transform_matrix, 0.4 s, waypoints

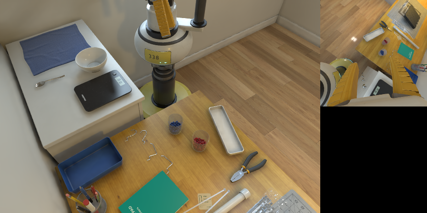R 380 103 373, 28 35 -90, 95 1 30, 92. Camera 1105 233 868, -60 -14 -79, -21 98 -2
matrix: -0.114 0.954 0.277 0.380 0.938 0.012 0.346 0.103 0.327 0.299 -0.896 0.373; gripper: 0.092

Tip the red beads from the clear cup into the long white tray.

matrix: -0.059 0.980 0.192 0.479 0.873 -0.043 0.486 0.148 0.484 0.196 -0.853 0.276
